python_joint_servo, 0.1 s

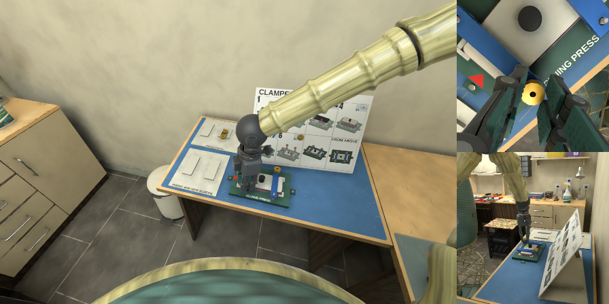R joints 129 27 45 131 -76 -51 163, 522 -62 69, 0 0 -100, -98 -22 0, 23. Torso joints 552. Base. Head 0 46. Camera 131 0 622, 70 0 -72, 0 -100 0
arm.servo_j([2.244, 0.476, 0.787, 2.292, -1.328, -0.892, 2.842])
arm.gripper.move(0.023)
torso.move(0.552)
base.move(0.000, 0.000, 0.000)
head.move(0.000, 0.798)

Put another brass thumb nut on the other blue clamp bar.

arm.servo_j([2.247, 0.470, 0.784, 2.293, -1.324, -0.893, 2.893])
arm.gripper.move(0.013)
